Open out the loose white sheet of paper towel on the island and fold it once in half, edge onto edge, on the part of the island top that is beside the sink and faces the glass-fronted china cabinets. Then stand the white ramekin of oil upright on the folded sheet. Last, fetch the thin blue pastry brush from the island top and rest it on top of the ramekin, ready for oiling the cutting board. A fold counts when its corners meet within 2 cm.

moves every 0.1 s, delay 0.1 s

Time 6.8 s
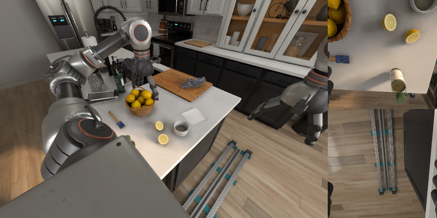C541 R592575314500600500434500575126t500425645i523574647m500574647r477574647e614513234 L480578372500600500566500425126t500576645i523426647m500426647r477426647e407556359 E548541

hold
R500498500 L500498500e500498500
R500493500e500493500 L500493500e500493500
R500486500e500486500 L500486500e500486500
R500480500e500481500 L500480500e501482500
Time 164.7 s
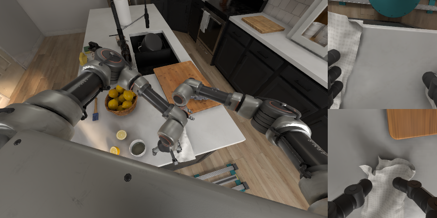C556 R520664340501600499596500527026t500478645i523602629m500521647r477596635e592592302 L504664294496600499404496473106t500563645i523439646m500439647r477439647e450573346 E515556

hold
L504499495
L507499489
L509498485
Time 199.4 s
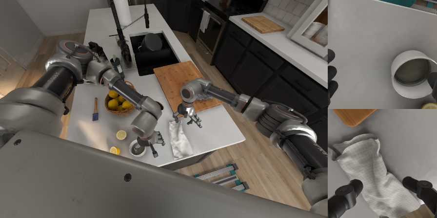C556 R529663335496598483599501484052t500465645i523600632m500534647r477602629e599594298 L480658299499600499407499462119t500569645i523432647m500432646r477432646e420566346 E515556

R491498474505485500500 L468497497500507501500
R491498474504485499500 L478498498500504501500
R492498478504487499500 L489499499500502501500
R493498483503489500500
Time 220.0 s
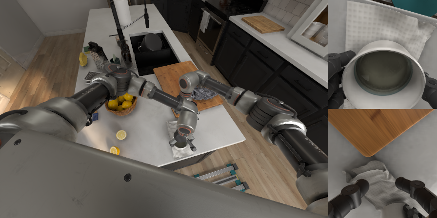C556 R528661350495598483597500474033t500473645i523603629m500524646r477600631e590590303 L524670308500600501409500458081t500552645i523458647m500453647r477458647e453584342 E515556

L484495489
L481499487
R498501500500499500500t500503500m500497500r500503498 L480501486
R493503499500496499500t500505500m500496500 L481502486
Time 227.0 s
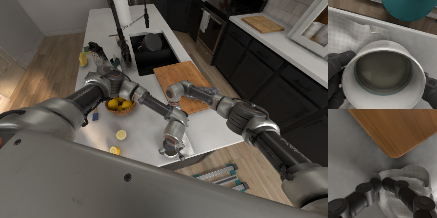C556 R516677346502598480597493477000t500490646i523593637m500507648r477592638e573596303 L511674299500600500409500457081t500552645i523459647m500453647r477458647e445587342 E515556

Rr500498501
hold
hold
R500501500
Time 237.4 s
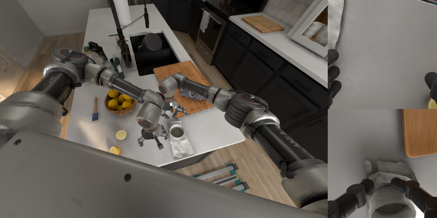C556 R512666347511598485597493524020t500480645i523600631m500518646r477602629e570589307 L487654306500600500409500457111t500566645i523437647m500437647r477437647e417571345 E515556

R493511497501493499500t500507498i500501499m500491497r500498502
R492514496501491498500t500502500i500502498m500498500r500501500
R492514495502490498500t500507498i500501499m500491497r500498502
R494513496502493499500t500498501i500504496m500503502r500501500
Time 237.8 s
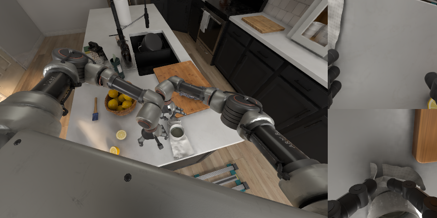C556 R509670346515598487593491534012t500484644i523599632m500514645r477602629e566590307 L487654306500600500409500457111t500566645i523437647m500437647r477437647e417571345 E515556

R497511498501497500500i500504496
R499510499500499500500
R500509500
R500508501t500499500
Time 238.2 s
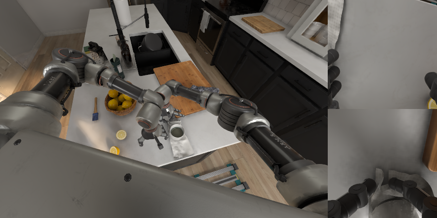C556 R508676345516598489592490539016t500482645i523599632m500516647r477601630e563593306 L487654306500600500409500457111t500566645i523437647m500437647r477437647e417571345 E515556

R500508500r500502498
R500505500
hold
hold
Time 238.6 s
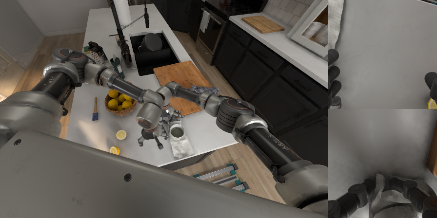C556 R508678345515598489592490539016t500482645i523599632m500516647r477601631e562594305 L487654306500600500409500458111t500566645i523437647m500437647r477437647e418571345 E515556

Rt500503500i500503497m500497500r500502498
Rt500505500m500495500
Rt500505500m500494500
Rt500505500m500494500r500502498
Rt500505500m500494500
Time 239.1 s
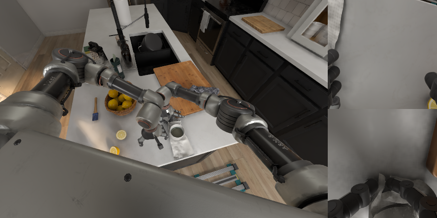C556 R508678345515598489592490539007t500486645i523599633m500511647r477601631e562594305 L487654306500600500409500457111t500566645i523437647m500437647r477437647e418571345 E515556

Rt500505500m500494500
Rt500505500m500494500
Rt500505500m500494500
Rt500506500m500493499
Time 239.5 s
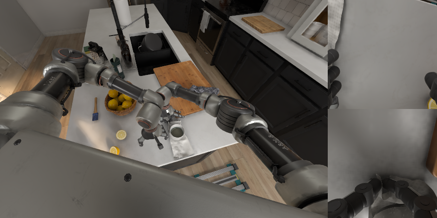C556 R508678345515598489592490539000t500490646i523599633m500507648r477600632e562594305 L487654306500600500409500457111t500566645i523437647m500437647r477437647e417571345 E515556

Rt500503499m500495498
Rt500507497i500502498m500488495r500501499
Rt500508496i500499501m500487494r500498502
Ri500498502r500496503
Rt500508497i500498502r500496503
Ri500498502
Ri500498502r500496503
Rr500495503
R500500500i500499501
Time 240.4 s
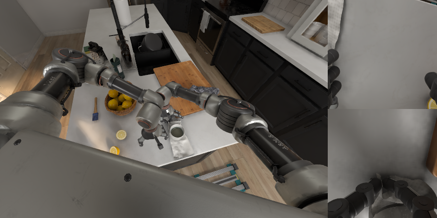C556 R508678345515598489592490539000t500490646i523595636m500507649r477594636e562594305 L487654306500600500409500457111t500566645i523437647m500437647r477437647e418571345 E515556

R501497499500501500500r500497502
R502493499500503501500r500496502
R502491500499503501500t500507497m500489495r500497502
R503492500499504501500i500501499r500499500
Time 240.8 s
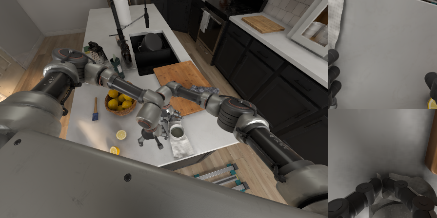C556 R508676345515598489592490537000t500490646i523594637m500507649r477589639e564593305 L487654306500600500409500457111t500566645i523437647m500437647r477437647e418571345 E515556

R504495500500507501500r500502499
R506498501500510500500i500502498
R508500502499512500500i500499500r500502499
R509500501499513501500i500498501
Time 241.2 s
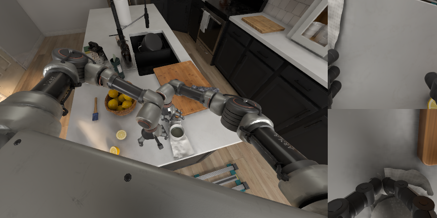C556 R510674345513598487596491527000t500490646i523594636m500507649r477589639e567593306 L487654306500600500409500458111t500566645i523437647m500437647r477437647e418571345 E515556

R509500501499513501500i500496502
R510501501499512500500i500498502
R509501501500512500500
R508500501500513500500r500501499
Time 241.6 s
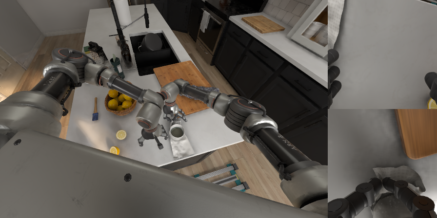C556 R514674346509598483599492506000t500490646i523592638m500507649r477590639e572594305 L487654306500600500409500457111t500566645i523437647m500437647r477437647e417571345 E515556

R508500501499512500500i500500499
R507501501499510501500i500502499
R505501501i500500499
R502500500500502500500
